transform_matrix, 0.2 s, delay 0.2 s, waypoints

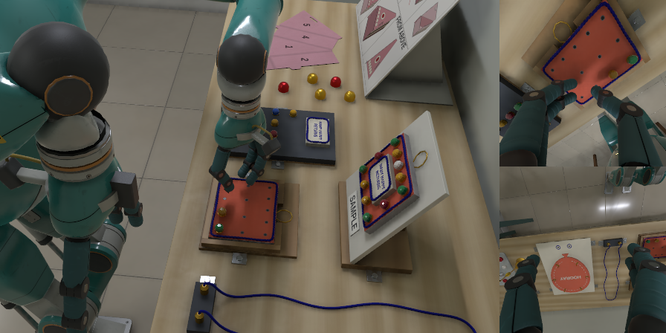R 358 -415 265, 0 0 -100, 0 100 0, 126, tips 0 -75 146, 12 74 147, -12 74 147. L 441 -47 58, 0 0 -100, -67 -74 0, 20, tips 0 21 148, 12 -16 147, -12 -16 147. Base. Camera 544 -755 744, -9 73 -68, 99 15 3
right matrix: -1.000 0.000 0.001 0.358 0.000 1.000 0.001 -0.415 -0.001 0.001 -1.000 0.265; gripper: 0.126; thumb: 0.000 -0.075 0.146; index: 0.012 0.074 0.147; middle: -0.012 0.074 0.147
left matrix: 0.741 -0.671 0.003 0.441 -0.671 -0.741 -0.003 -0.047 0.004 0.000 -1.000 0.058; gripper: 0.020; thumb: 0.000 0.021 0.148; index: 0.012 -0.016 0.147; middle: -0.012 -0.016 0.147
base: 0.000 0.000 0.000

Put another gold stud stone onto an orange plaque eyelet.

right matrix: -1.000 0.000 0.000 0.359 0.000 1.000 0.000 -0.415 0.000 0.000 -1.000 0.264
left matrix: 0.742 -0.670 -0.002 0.457 -0.670 -0.742 -0.005 0.046 0.002 0.005 -1.000 0.058; gripper: 0.018; thumb: 0.000 0.018 0.146; middle: -0.012 -0.017 0.147
